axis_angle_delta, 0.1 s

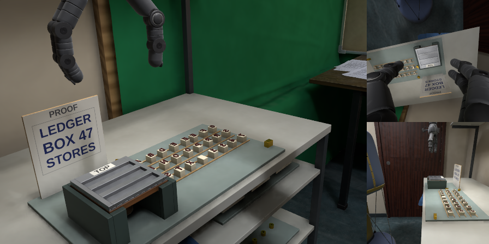R 559 307 316, -1 0 -100, -12 99 0, 113, tips 0 -71 177, 15 64 178, -15 64 178. Base. Camera 19 415 421, 86 -35 -37, -39 -92 -5

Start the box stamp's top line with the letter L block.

position: 4.1 -2.6 -2.4; rotation: -0.06 -0.11 0.99 3.7; gripper: 9.7; thumb: 0.0 0.8 0.0; index: 0.0 -1.1 0.0; middle: 0.0 -1.1 0.0
base: 0.0 0.0 0.0
